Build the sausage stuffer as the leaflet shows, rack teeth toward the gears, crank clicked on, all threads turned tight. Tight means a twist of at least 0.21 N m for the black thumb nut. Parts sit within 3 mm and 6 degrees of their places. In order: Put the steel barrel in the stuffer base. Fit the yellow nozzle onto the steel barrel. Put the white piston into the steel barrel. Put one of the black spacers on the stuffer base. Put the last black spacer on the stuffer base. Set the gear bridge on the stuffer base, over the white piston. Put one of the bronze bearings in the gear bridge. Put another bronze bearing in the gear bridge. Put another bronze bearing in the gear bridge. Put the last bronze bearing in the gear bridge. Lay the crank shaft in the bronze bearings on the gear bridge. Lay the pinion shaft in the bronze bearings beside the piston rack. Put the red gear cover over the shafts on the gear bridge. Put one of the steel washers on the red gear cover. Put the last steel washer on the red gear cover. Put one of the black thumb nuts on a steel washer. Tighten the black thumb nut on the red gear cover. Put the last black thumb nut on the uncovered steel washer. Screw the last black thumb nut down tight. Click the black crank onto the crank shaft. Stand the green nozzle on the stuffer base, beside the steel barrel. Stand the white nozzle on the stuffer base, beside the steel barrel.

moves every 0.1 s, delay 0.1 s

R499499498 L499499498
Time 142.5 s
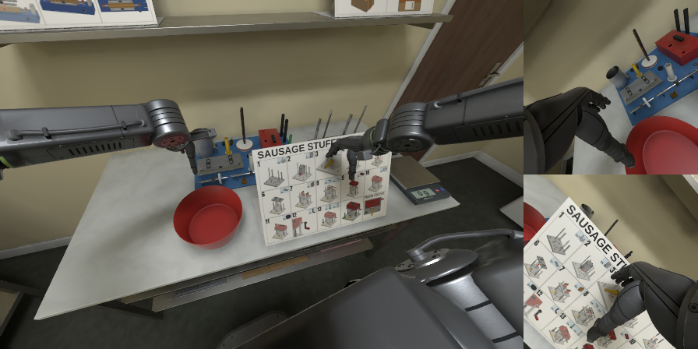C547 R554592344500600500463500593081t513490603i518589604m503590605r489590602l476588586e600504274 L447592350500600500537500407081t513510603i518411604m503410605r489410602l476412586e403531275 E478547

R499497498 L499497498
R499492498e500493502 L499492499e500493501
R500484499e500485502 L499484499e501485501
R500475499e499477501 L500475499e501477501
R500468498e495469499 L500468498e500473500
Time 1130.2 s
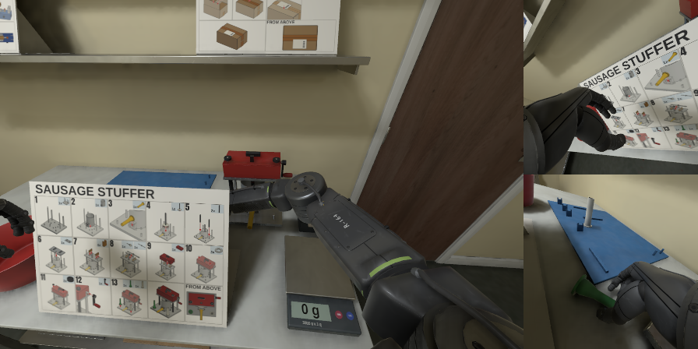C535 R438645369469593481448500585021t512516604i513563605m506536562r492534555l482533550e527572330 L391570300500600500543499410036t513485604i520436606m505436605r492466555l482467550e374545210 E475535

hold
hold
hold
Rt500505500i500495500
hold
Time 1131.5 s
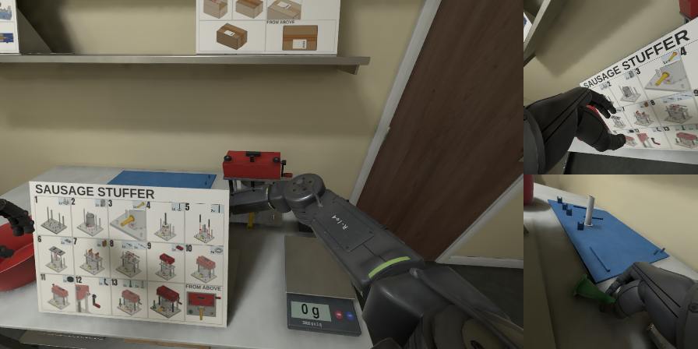C535 R438646369469593481448500585006t513525605i513551606m506536562r492534555l482533550e526573330 L391570300500600500543499410036t513485604i520436606m505436605r492466555l482467550e373545210 E475535

Rt501513496i502487495m500500497r500500498l500500498
Rt502517494i503484493l501500498
Rm500500497r500500497l501500498
Rt502517494i503484494m500500497l501501498
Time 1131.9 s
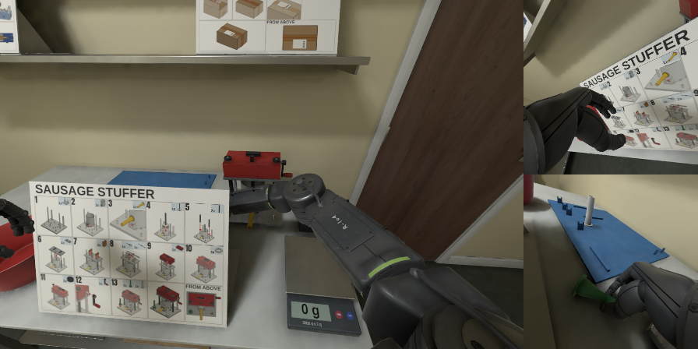C535 R438646369469593481448500585004t513527604i513549605m506537560r492534553l482533548e526573330 L391570300500600500543499410036t513485604i520436606m505436605r492466555l482467550e373545210 E475535

Rr500500498
Rm500500497r500500498l500500498
hold
Rm500500497r500500498l500500498
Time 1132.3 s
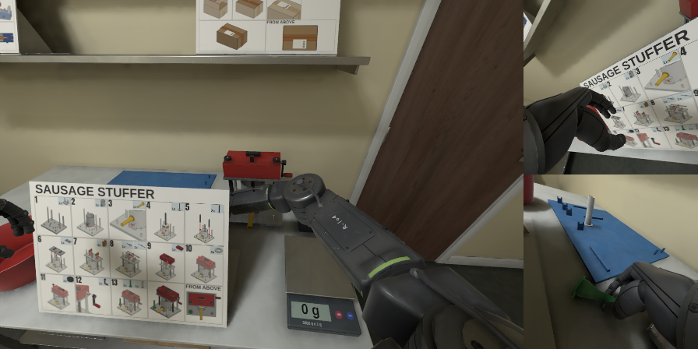C535 R438646369469593481448500585004t513527604i514550605m506537556r492534551l483533546e526573330 L391570300500600500543499410036t513485604i520436606m505436605r492466555l482467550e373545210 E475535

R501498499
R501489499m500500498r500500498l500501498e500491501
R501480499
R501472499
R501470498t503516494m500501499r499501499l500501499
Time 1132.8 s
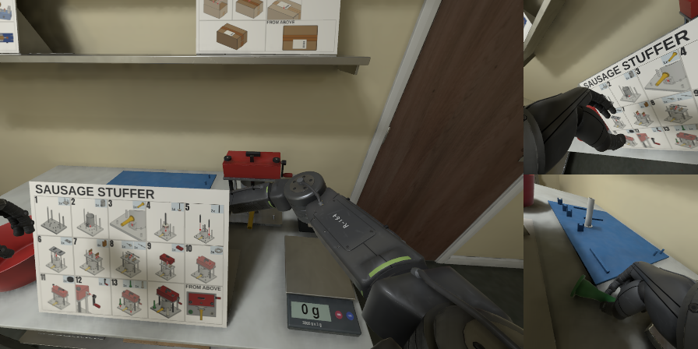C535 R438644369469593481448500585004t512527604i514550605m506537554r492534548l482534544e527571330 L391570300500600500543499410036t513485604i520436606m505436605r492466555l482467550e374545210 E475535

R501477498
R501487498
hold
Rr500501499
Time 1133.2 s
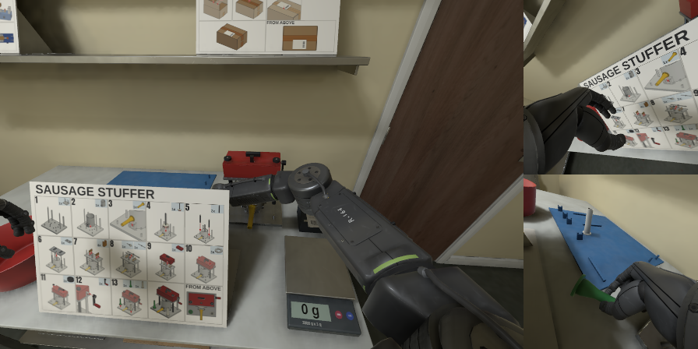C535 R437636369469593481448500585004t513527604i514550605m506538553r491535548l482535543e528567331 L391570300500600500543499410036t513485604i520436606m505436605r492466555l482467550e373545210 E475535

hold
hold
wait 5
R503495500496502503500
R504491501493504506500
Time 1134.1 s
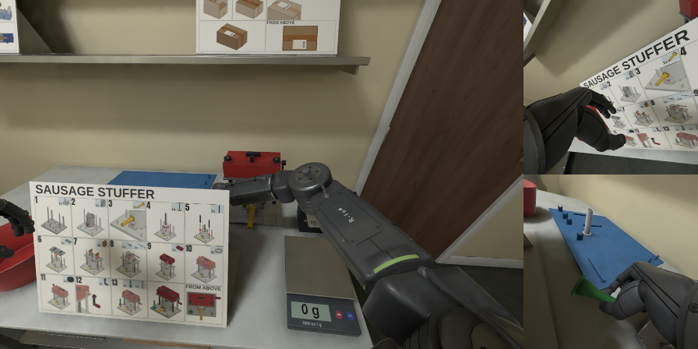C535 R437636369469593481448500585004t513527604i514550605m506538553r492535547l482535543e529567331 L391570300500600500543499410036t513485604i520436606m505436605r492466555l482467550e373545210 E475535

R506485502488507509500
R508481503485509512500
R508479503483510514500
R509478503482510514500t504516495r500501500
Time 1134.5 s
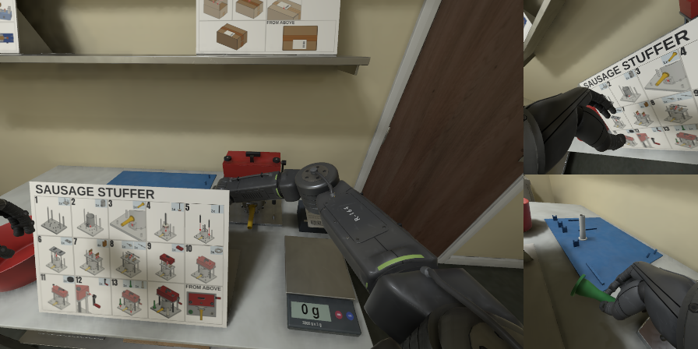C535 R439632369458586472454506589004t513527604i514550606m506538553r492535547l482535543e532567332 L391570300500600500543499410036t513485604i520436606m505436605r492466555l482467550e373545210 E475535

R508478503482510514500
R508478503482510514500e517505501
R508479503481511514500
R508479503481511514500
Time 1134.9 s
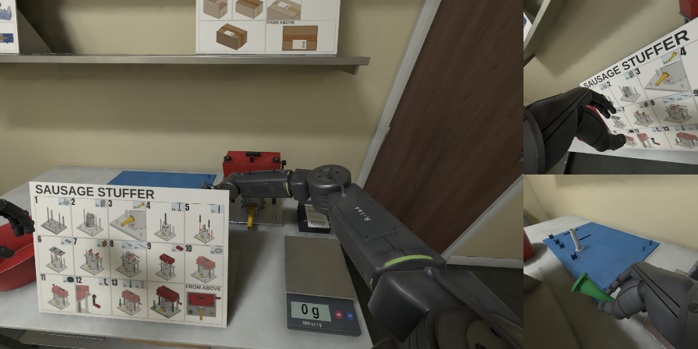C535 R440624370442572462463518591004t515527604i514550605m506538553r492536547l482535543e539569332 L391570300500600500543499410036t513485604i520436606m505436605r492466555l482467550e373545210 E475535

R508479502481511514500
R508479502481510514500
R508478502481510514500t501516494
R508479502481510513500
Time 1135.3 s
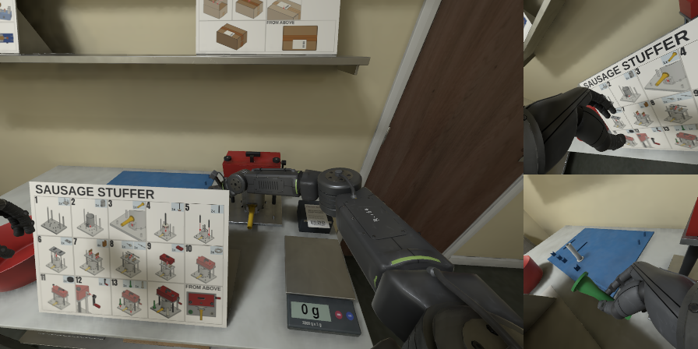C535 R442617371427553457470532590004t516527604i514550605m506538553r492536547l482535543e545570332 L391570300500600500543499410036t513485604i520436606m505436605r492466555l482467550e373545210 E475535

R508479502481511513500
R507480501481511513500
R507485501481511513500
R507490501481510513500
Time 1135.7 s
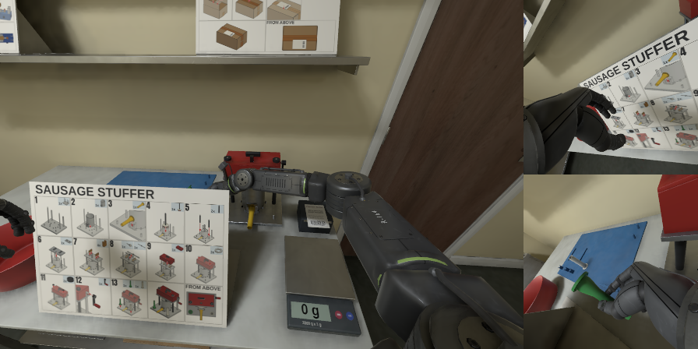C535 R444610372415532457475547585004t515527604i514550606m506538553r492536547l482535543e550572332 L391570300500600500543499410036t513485604i520436606m505436605r492466555l482467550e373545210 E475535

R507495501480510512500t500516494i502483493
R507498500480510512500
R506499501480510512500
R506500501480510512500e506514496
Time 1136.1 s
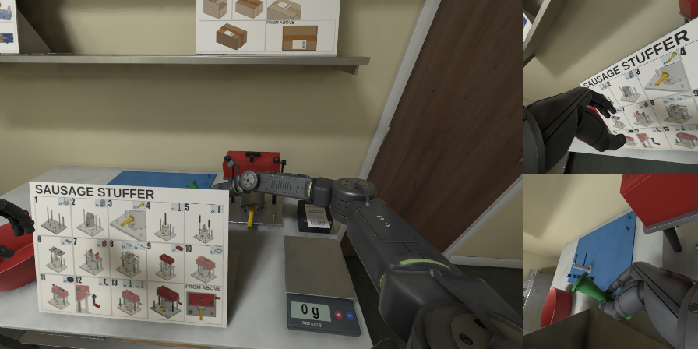C535 R445608373408511463477562575004t515527604i514550605m506538553r492536547l482535543e553576331 L391570300500600500543499410036t513485604i520436606m505436605r492466555l482467550e373545210 E475535

R506502500480510512500e506514496
R506502500480510512500
R506501500480510512500
R506501500480510512500
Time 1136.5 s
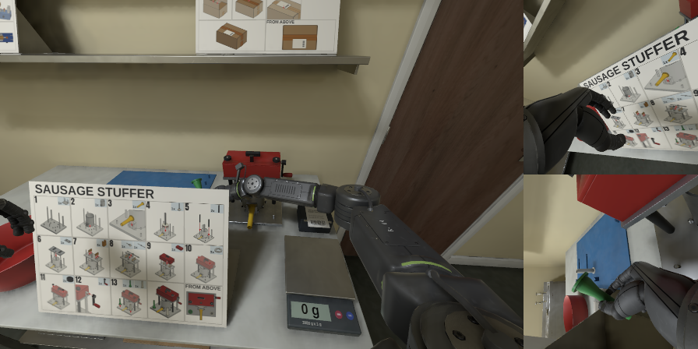C535 R447607374404491473475574563004t515527604i514550605m506538553r492536547l482535543e556580329 L391570300500600500543499410036t513485604i520436606m505436605r492466555l482467550e373545210 E475535

R506501500480510512500
R506502500480510512500
R505501499480510512500
R505501499480510512500
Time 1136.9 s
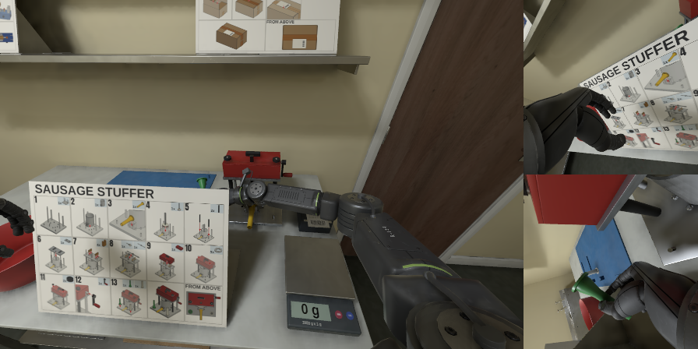C535 R448607375404474488471583548004t515527604i514550605m506538553r492536547l482535543e558585327 L391570300500600500543499410036t513485604i520436606m505436605r492466555l482467550e373545211 E475535

R505501499480509512500t500516495
R505501499480509512500
R505500500480509512500e503519490
R505500499479510512500e503518490
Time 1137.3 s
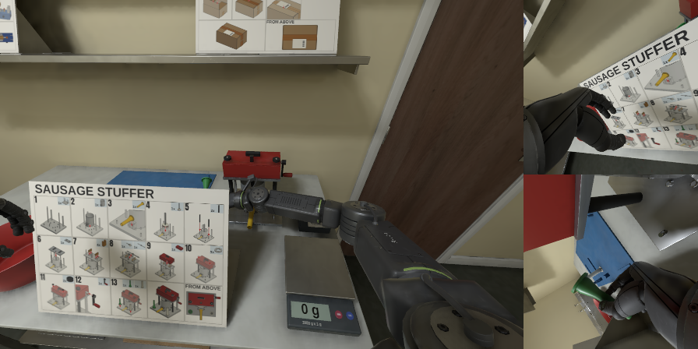C535 R450607375408460506464588532004t514527604i514550605m506538553r492536547l482535543e560589325 L391570300500600500543499410036t513485604i520436606m505436605r492466555l482467550e373545211 E475535

R504500499480510512500e502516491
R504500499480510512500e501515492
R504500499480509512500
R504500499480509513500
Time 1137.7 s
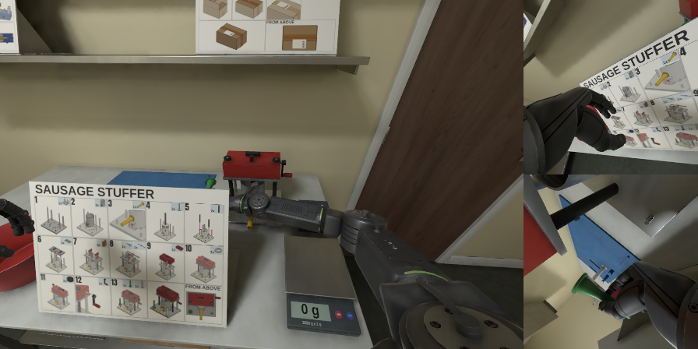C535 R451608376416452525455588516004t514527604i514550605m506538553r492536547l482535543e561594322 L391570300500600499543499410036t513485604i520436606m505436605r492466555l482467550e373545211 E475535

R504500499480509513500
R504499499480509513500
R504499500480510512500
R504499499480509512500
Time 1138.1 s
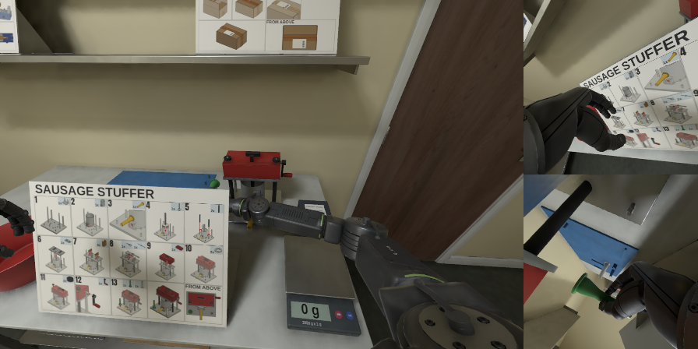C535 R453608377427449545444583501004t514527604i514550605m506538553r492536547l482535543e562598320 L390570300500600499543499410036t513485604i520436606m505436605r492466555l482467550e373545211 E475535

R504499500480509513500e500506496
R504498500480509513500e499506496
R504498500481510513500e498506496
R504498499481510513500
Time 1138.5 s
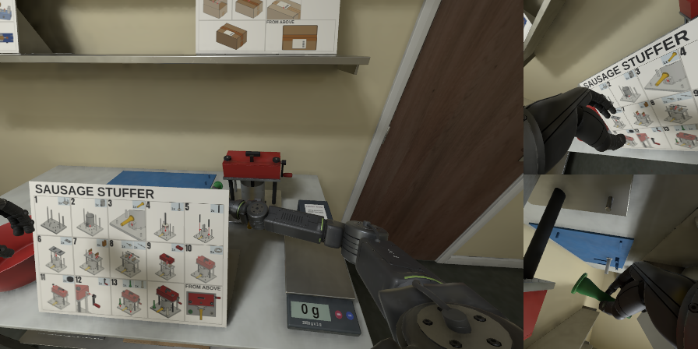C535 R454608377439452563432573490004t514527604i514550605m506538553r492536547l482535543e562600319 L390570300500600500543499410036t513485604i520436606m505436605r492466555l482467550e373545211 E475535

R504498499481510513500
R504499500481510513500
R504498500481510513500
R504498500481510514500
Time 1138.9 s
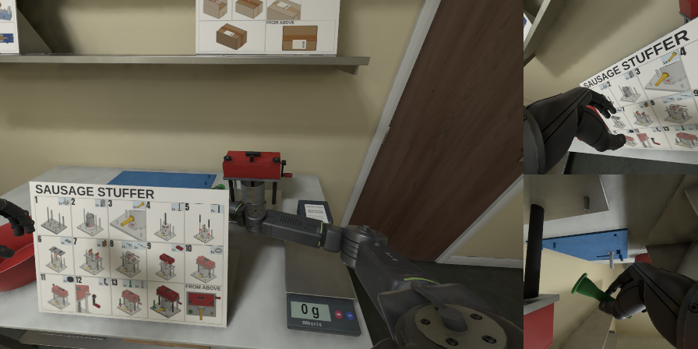C535 R455608378454460579421560484004t514527604i514550605m506538553r492536547l482535543e562603317 L390570300500600500543499410036t513485604i520436606m505436605r492466555l482467550e373545211 E475535

R504498500481509514500
R504499500481509514500
R504499501481510514500
R504500501481510514500
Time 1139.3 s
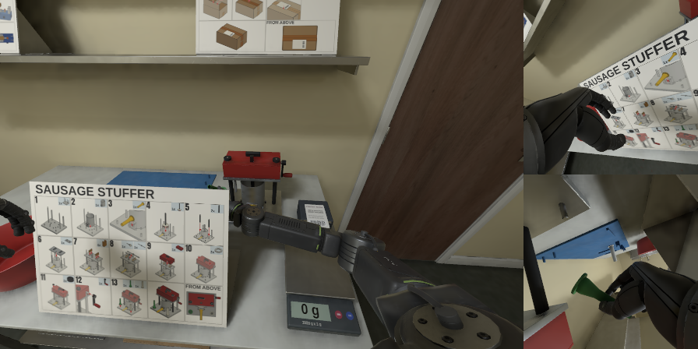C535 R457608379468472590411543482004t514527604i514550605m506538553r492536547l482535543e560606315 L390570300500600500543499410036t513485604i520436606m505436605r492466555l482467550e373545211 E475535

R505504501481511514500
R505509501482511514500
R506514502482511514500
R506518502483511514500
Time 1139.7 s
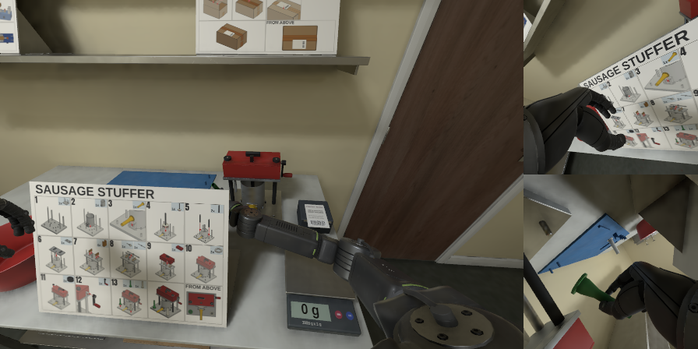C535 R459610380482488598404525486004t514527604i514550605m506538553r492536547l482535543e558610313 L390570300500600499543499410036t513485604i520436606m505436605r492466555l482467550e373545211 E475535

R507520503483511514500
R507522503483511514500
R507522503482512514500
R507521503483512514500
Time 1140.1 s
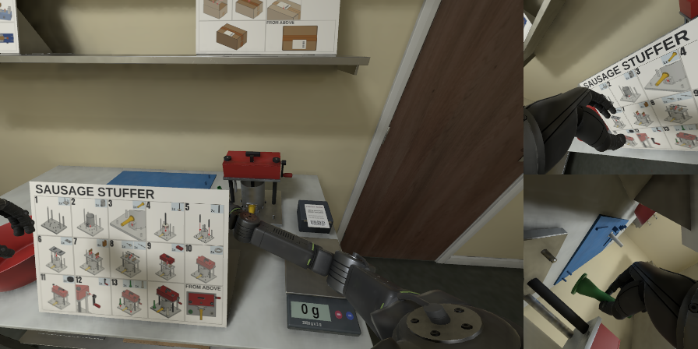C535 R461617381495506600400507494004t513527604i514550605m506538553r492536547l482535543e554616307 L390570300500600500543499410036t513485604i520436606m505436605r492466555l482467550e373545211 E475535

R506519503485511513500
R505515502488508511500
R504510501492505507500
hold
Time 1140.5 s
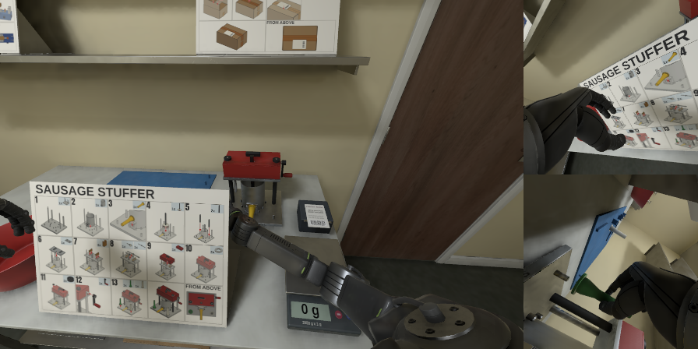C535 R463624382504522597400493505004t513527604i514550605m506538553r492536547l482535543e549621302 L391570300500600500543499410036t513485604i520436606m505436605r492466555l482467550e373545211 E475535

hold
R501500499499501500500
hold
hold
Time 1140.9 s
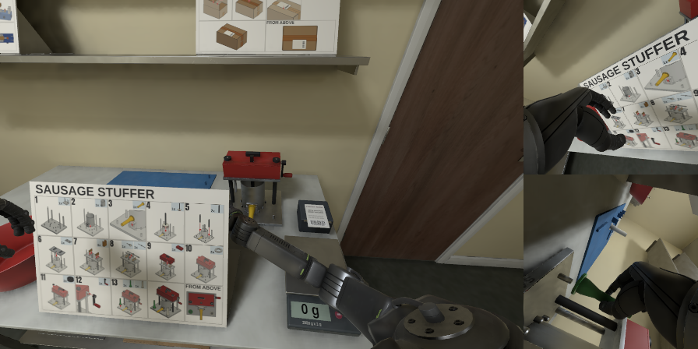C535 R463625382505525597401492507004t513527604i514550605m506538553r492536547l482535543e548622301 L390570300500600500543499410036t513485604i520436606m505436605r492466555l482467550e373545211 E475535

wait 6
L501498499
R501500500e499497499 L501495499e500496501
Re498493497 L501490499e500491501
Re497489494 L502484499e500485501
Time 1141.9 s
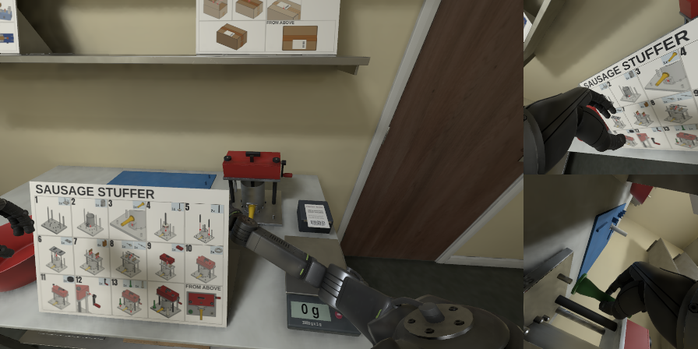C535 R463625382505525597401492508004t513527604i514550605m506538553r492536547l482535543e548622301 L390570300500600500543499410036t513485604i520436606m505436605r492466555l482467550e373545211 E475535

Re496486491 L502480499e500480501
Re494484490 L502477499e500478501
Re494484490 L501477500e500477501
Re494485490 L501479500e500479501
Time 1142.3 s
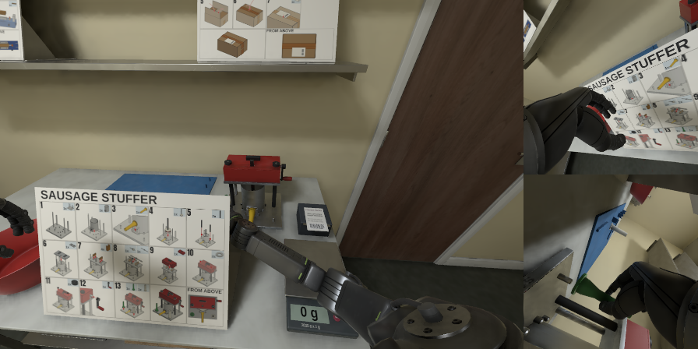C535 R463631382505525597401492508004t513527604i514550605m506538553r492536547l482535543e547623299 L391570300500600500543499410036t513485604i520436606m505436605r492466555l482467550e373545211 E475535

R501499499e494488492 L501482500e500482501
Re496491495 L501487499e500488501
hold
hold
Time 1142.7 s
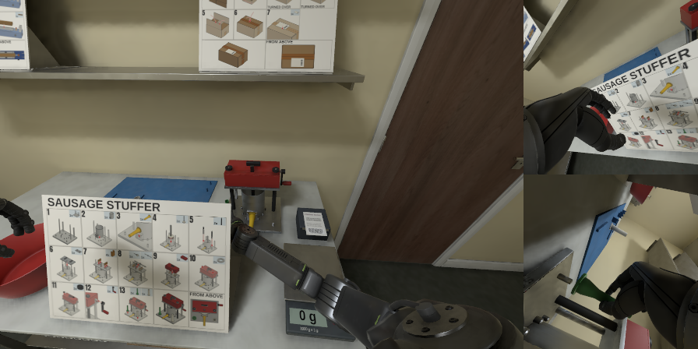C535 R463637382505525597401492508004t513527604i514550605m506538553r492536547l482535543e545625296 L390570300500600500543499410036t513485604i520436606m505436605r492466555l482467550e373545211 E475535

hold
hold
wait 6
R502500498500499499500
R503502498500499497500e500500498
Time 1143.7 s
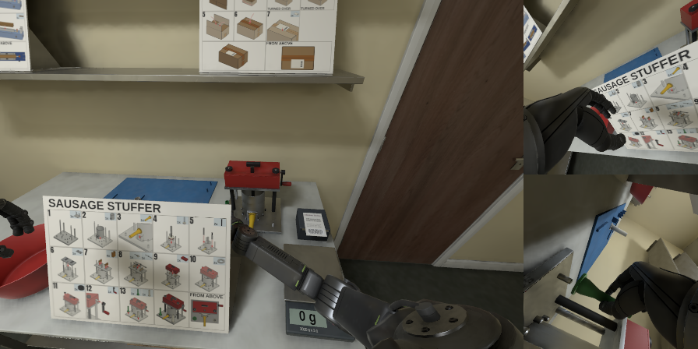C535 R463637382505525597401492508004t513527604i514550605m506538553r492536547l482535543e545625296 L390570300500600500543499410036t513485604i520436606m505436605r492466555l482467550e373545211 E475535

R503503497500499496500e500501498
R503504497500499495500e499501498
R502505497
R502505498
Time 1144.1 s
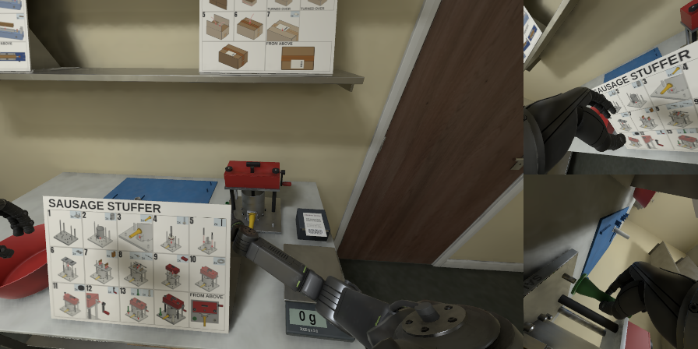C535 R464639382505525597400497506004t513527604i514550605m506538553r492536547l482535543e546625295 L390570300500600500543499410036t513485604i520436606m505436605r492466555l482467550e373545211 E475535

R501506499
R501506499
R501506499
R501506499
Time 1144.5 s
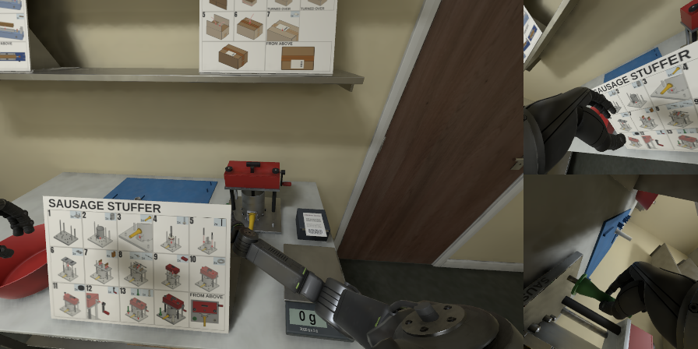C535 R464641381505525597400498506004t513527604i514550605m506538553r492536547l482535543e545626294 L390570300500600500543499410036t513485604i520436606m505436605r492466555l482467550e373545211 E475535

R501506499
R502506500
R502506500
R501506500
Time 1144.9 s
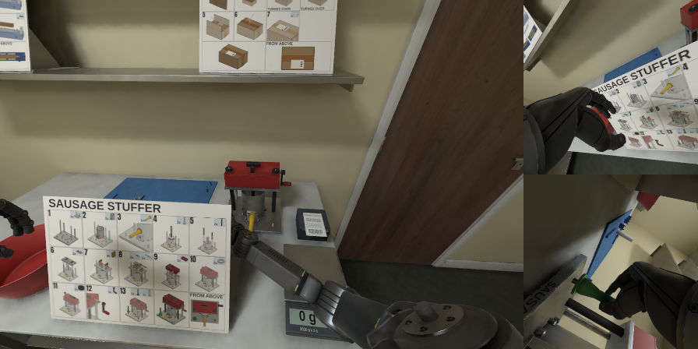C535 R464643381505525597400498506004t513527604i514550605m506538553r492536547l482535543e544627293 L390570300500600500543499410036t513485604i520436606m505436605r492466555l482467550e373545211 E475535

R501506499
R501506499
R501505499
R501504499
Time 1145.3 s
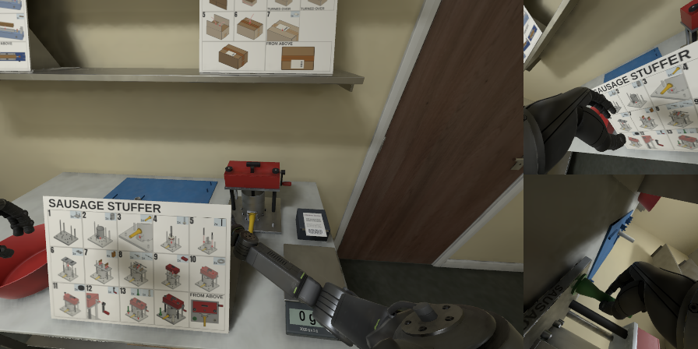C535 R464645381505525597400498506004t513527604i514550605m506538553r492536547l482535543e543627292 L390570300500600500543499410036t513485604i520436606m505436605r492466555l482467550e373545211 E475535

hold
R501499500
hold
hold
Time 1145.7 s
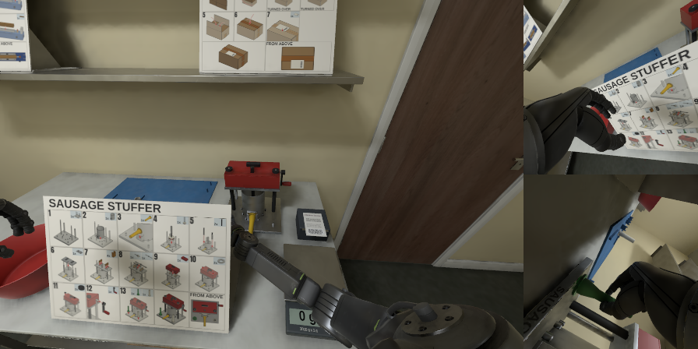C535 R464645382505525597400498506004t513527604i514550605m506538553r492536547l482535543e543628292 L390570300500600500543499410036t513485604i520436606m505436605r492466555l482467550e373545211 E475535

hold
R502499499
hold
Rt502515495i502485495
Rt501507498i501493498
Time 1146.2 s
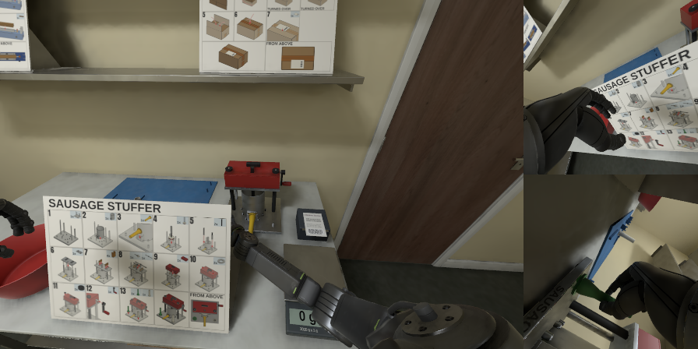C535 R464645381505525597400498506004t513527604i514550605m506538553r492536547l482535543e543627292 L390570300500600500543499410036t513485604i520436606m505436605r492466555l482467550e373545211 E475535

Rt500499500i501500500
Ri500501500
Rt500498500i500501500
Rt500498500i500501500
Rt500496500i500503499
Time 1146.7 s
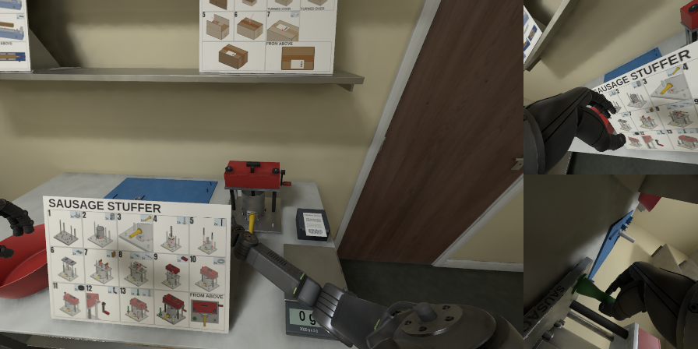C535 R464645381505525597400498506008t513525605i513552606m506538553r492536547l482535543e543627292 L390570300500600500543499410036t513485604i520436606m505436605r492466555l482467550e373545211 E475535

Rt500492500i500510499m500499504r500499504l500500502
Ri499509500m500500505r500499503l500499503
Rt500496500i499506500m500500505r500498506l501498505
Rm500500505r500500503l500499503
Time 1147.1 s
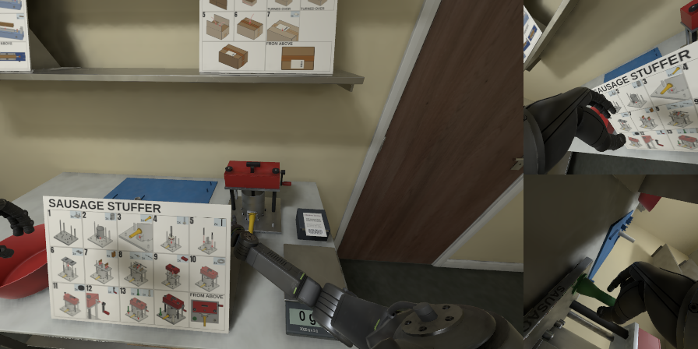C535 R464645381505525597400498506019t513517605i513561605m506537557r492535550l482534545e543627292 L390570300500600500543499410036t513485604i520436606m505436605r492466555l482467550e373545211 E475535

Rm499500504r500500503
Rm499499504r500500502l500500501
Rm500500502l501499502
Rm500500501
Rr500500501
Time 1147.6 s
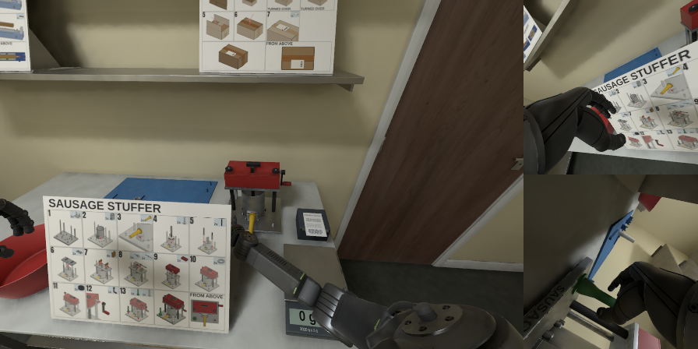C535 R464645381505525597400498506020t513517605i513562605m505536562r492534554l482533549e543627292 L390570300500600500543499410036t513485604i520436606m505436605r492466555l482467550e373545211 E475535

Rl500500501
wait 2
R501497491
R501495482
R504491471
R510488467
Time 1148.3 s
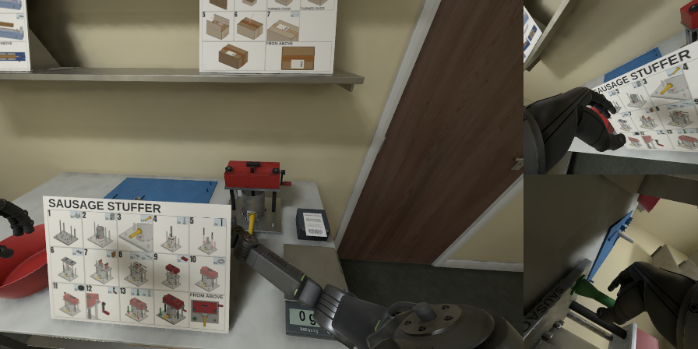C535 R464645379505525597400498506020t513517605i513562605m505537562r492534555l482532550e544628291 L390570300500600499543499410036t513485604i520436606m505436605r492466555l482467550e373545211 E475535

R524484472
R538482482
R549481490
R552481494e553488501
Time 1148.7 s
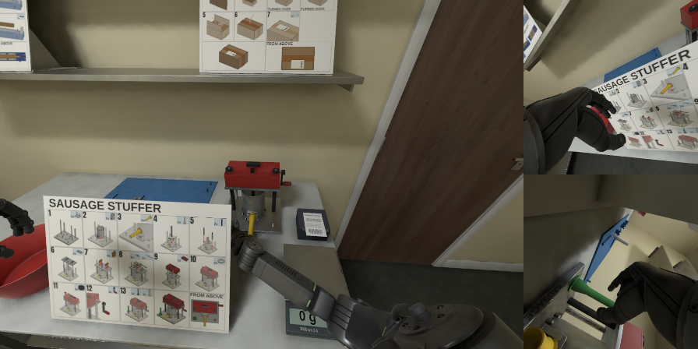C535 R470640370505525597400498506020t513517605i513562605m505537562r492534555l482532550e553629286 L390570300500600500543499410036t513485604i520436606m505436605r492466555l482467550e374545211 E475535

R548483496
R540485497
R526490498
hold
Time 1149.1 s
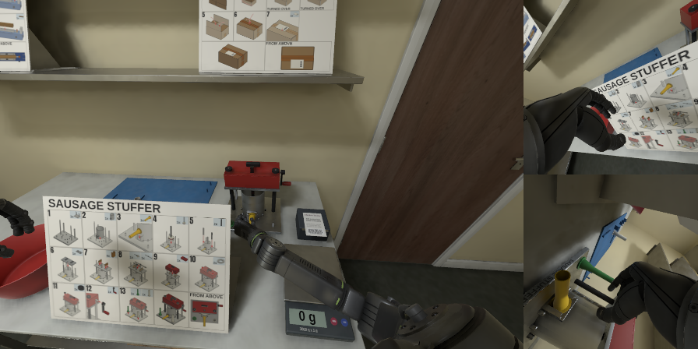C535 R485635369505525597400498506020t513517605i513562605m505537562r492534555l482532550e569626286 L390570300500600500543499410036t513485604i520436606m505436605r492466555l482467550e373545211 E475535

hold
hold
hold
hold
R501498499 L501498499
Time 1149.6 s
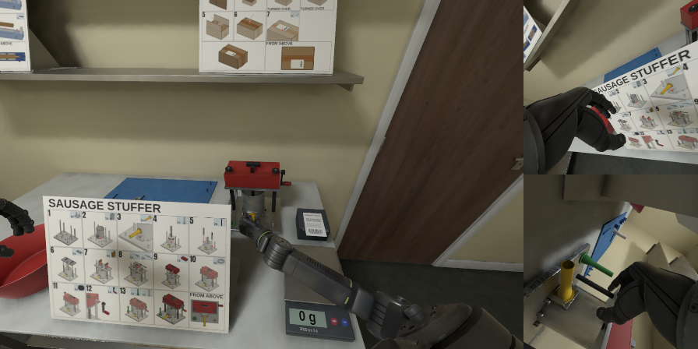C535 R488634369505525597400498506020t513517605i513562605m505537562r492534555l482532550e572624286 L390570300500600499543499410036t513485604i520436606m505436605r492466555l482467550e373545211 E475535

R501494499e500494501 L501494499e500494501
R501487499e500487501 L501487499e500488501
R501480499e499480500 L501480499e500480501
R501473499e499475501 L501473499e500475501
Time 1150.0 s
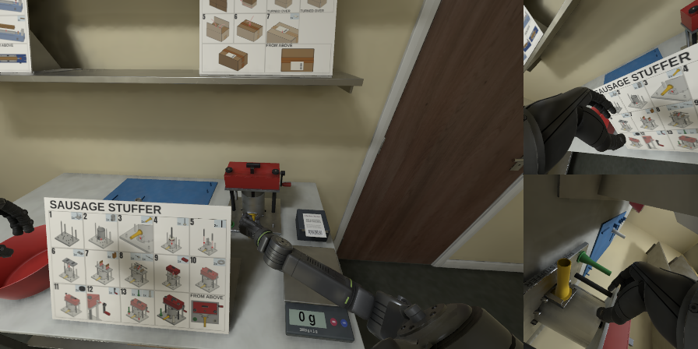C535 R488633368505525597400498506020t513517605i513562605m505537562r492534555l482532550e572625286 L390570300500600500543499410036t513485604i520436606m505436605r492466555l482467550e373545211 E475535

R501467499e500471503 L501467499e500471502
R501466499e500470503 L501466499e500470502
R501468500e500470502 L501468499e500470502
R501469500e500471502 L501469499e500470501
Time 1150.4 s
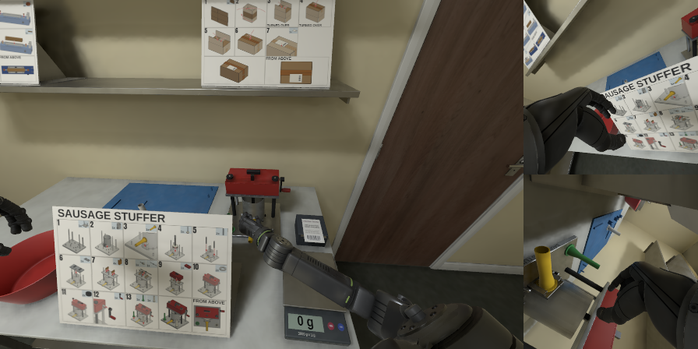C535 R488632368505525597400498506020t513517605i513562605m505537562r492534555l482532550e572625286 L390569300500600500543499410036t513485604i520436606m505436605r492466555l482467550e373546211 E475535

R501471500e499472501 L501471499e500472501
R501472499e499472501 L501471499e500472501
R501472499e499472501 L501472499e500472501
R501472499e499472501 L501471499e500472501
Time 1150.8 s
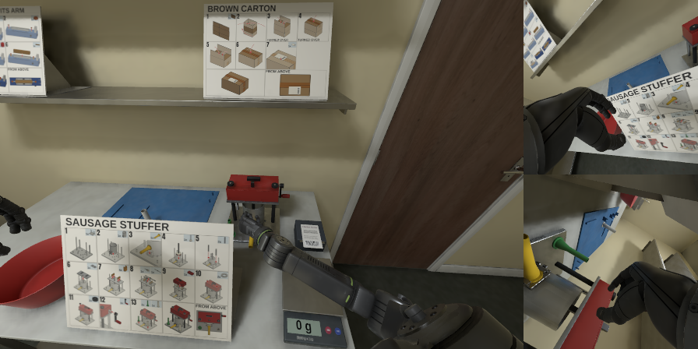C535 R488632369505525597400498506020t513517605i513562605m505537562r492534555l482532550e572625287 L390568300500600499543499410036t513485604i520436606m505436605r492466555l482467550e373545211 E475535

R501473499e499473500 L502473499e500472501
R501473499e499473500 L502473499e500473501
R501472499e499473501 L501472499e500473501
R501473499e499473501 L501473499e500473501
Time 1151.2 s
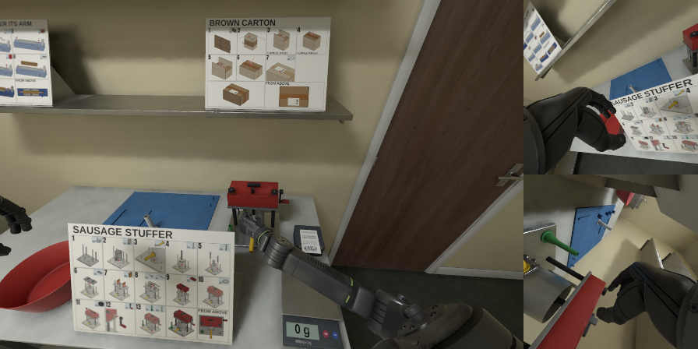C535 R488632368505525597400498506020t513517605i513562605m505537562r492534555l482532550e572625287 L390568300500600500543499410036t513485604i520436606m505436605r492466555l482467550e373545211 E475535

R501472499e499473501 L501472499e500473501
R501473499e499473500 L501473499e500473501
R501473499e498473500 L501473499e500473501
R501477499e498474499 L501477499e500474500
